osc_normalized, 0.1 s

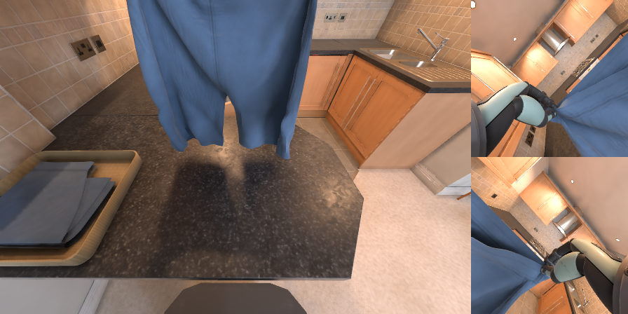R 577 -150 1434, 50 -1 -87, 87 0 50, 0, tips 15 39 102, 19 47 106, 7 44 104. L 581 190 1432, 50 0 -87, -87 0 -50, 0, tips 12 -40 101, 19 -47 105, 3 -46 103. Base. Head 0 39. Camera 148 0 1365, 69 0 -73, 0 -100 0

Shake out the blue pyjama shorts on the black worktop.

[0.068, 0.002, -0.004, -0.001, -0.035, -0.008, 1.00, 0.000, 0.000, 0.000, 0.000, 0.000, 0.000, 0.000, 0.000, 0.000, 0.066, 0.000, 0.001, 0.011, -0.025, -0.007, 1.00, 0.000, 0.000, 0.000, 0.000, 0.000, 0.000, 0.000, 0.000, 0.000, 0.000, 0.000, 0.000, 0.000, 0.000]
